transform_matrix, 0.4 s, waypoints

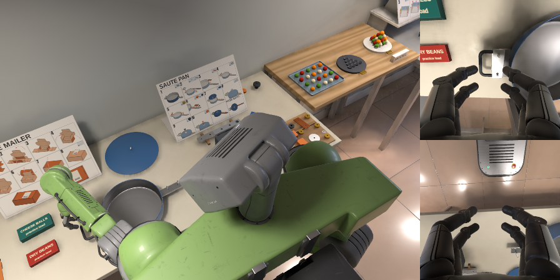R 329 -115 958, 0 0 -100, 0 100 0, 43, tips 18 -30 146, 18 30 147, -18 30 147, -18 -30 147. L 539 378 949, -3 2 -100, 3 -100 -2, 43, tips 18 29 147, 18 -30 146, -18 -30 146, -18 29 146. Base. Camera -183 193 2041, 57 -29 -77, -48 -87 -3
right matrix: -1.000 0.000 -0.002 0.329 0.000 1.000 0.000 -0.115 0.002 0.000 -1.000 0.958; gripper: 0.043; thumb: 0.018 -0.030 0.146; index: 0.018 0.030 0.147; middle: -0.018 0.030 0.147; ring: -0.018 -0.030 0.147
left matrix: 0.999 0.027 -0.025 0.539 0.027 -0.999 0.018 0.378 -0.025 -0.019 -1.000 0.949; gripper: 0.043; thumb: 0.018 0.029 0.147; index: 0.018 -0.030 0.146; middle: -0.018 -0.030 0.146; ring: -0.018 0.029 0.146
base: 0.000 0.000 0.000

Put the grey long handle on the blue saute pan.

right matrix: -1.000 0.000 -0.001 0.329 0.000 1.000 0.001 -0.115 0.001 0.001 -1.000 0.958; gripper: 0.045; thumb: 0.018 -0.030 0.147
left thumb: 0.018 0.030 0.147; ring: -0.018 0.030 0.146
base: 0.007 -0.026 0.000
